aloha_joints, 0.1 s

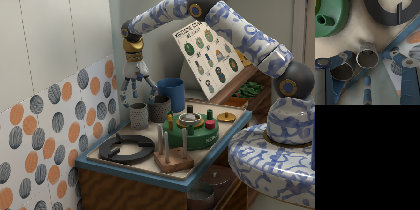R joints 1 48 -13 70 10 63 -25, 628 -80 911, -1 0 -100, 98 19 -1, 84, tips 0 -50 146, 43 25 146, -43 25 146. Torso joints 520. Base. Camera -292 1380 1610, 46 -80 -39, -88 -48 -6
[0.011, 0.839, -0.223, 1.229, 0.180, 1.099, -0.436, 0.59, 0.000, -0.050, 0.146, 0.043, 0.025, 0.146, -0.043, 0.025, 0.146, 0.520, 0.000, 0.000, 0.000]

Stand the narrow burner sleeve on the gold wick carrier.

[0.012, 0.833, -0.222, 1.243, 0.182, 1.085, -0.439, 0.60, 0.000, -0.050, 0.146, 0.044, 0.025, 0.146, -0.044, 0.025, 0.146, 0.520, 0.000, 0.000, 0.000]
